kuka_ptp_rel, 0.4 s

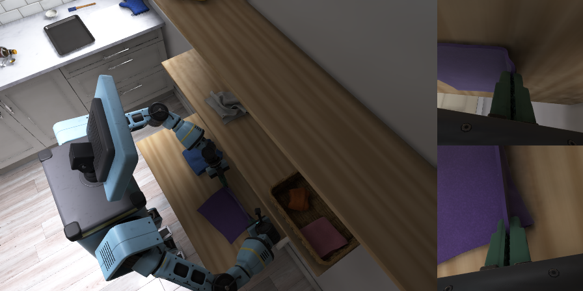R joints 56 52 -65 73 103 -66 -84, 474 -317 851, 2 55 -84, 100 0 2, 3. L joints 82 10 -114 68 125 -26 116, 475 -79 847, 2 -67 -74, 100 -5 8, 2. Torso joints 517. Base. Camera 158 -553 2236, 26 43 -87, 85 -53 -1

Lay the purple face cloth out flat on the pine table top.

R: PTP_REL {A1 2.93, A2 -5.62, A3 -0.32, A4 -8.61, A5 -2.31, A6 -2.26, A7 -4.06}
R: GRIP(0.0)
L: PTP_REL {A1 -2.20, A2 -1.65, A3 2.31, A4 -5.89, A5 0.78, A6 -2.66, A7 -2.50}
L: GRIP(0.0)
